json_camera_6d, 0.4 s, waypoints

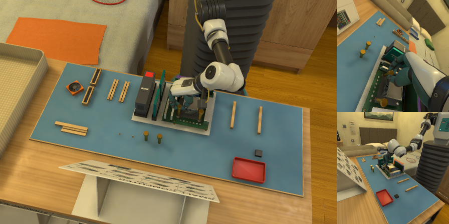R 40 -22 1237, -5 56 83, -94 -30 15, 9, tips 15 34 124, 24 59 125, 6 57 125, -10 43 56, -22 41 51. Base. Camera 1113, 5 -55 -83
{"arm": {"position": [0.040, -0.022, 1.237], "rotation": [-0.337, 0.771, -0.540, -0.940, -0.305, 0.151], "gripper": 0.009, "thumb": [0.015, 0.034, 0.124], "index": [0.024, 0.059, 0.125], "middle": [0.006, 0.057, 0.125], "ring": [-0.010, 0.043, 0.056], "little": [-0.022, 0.041, 0.051]}, "base": [0.000, 0.000, 0.000]}

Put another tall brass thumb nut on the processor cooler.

{"arm": {"position": [0.039, -0.022, 1.238], "rotation": [-0.488, 0.716, -0.500, -0.872, -0.429, 0.237], "gripper": 0.000, "thumb": [0.017, 0.048, 0.119], "index": [0.022, 0.052, 0.123], "middle": [0.006, 0.051, 0.122], "ring": [-0.011, 0.043, 0.056], "little": [-0.022, 0.041, 0.052]}, "base": [0.000, 0.000, 0.000]}
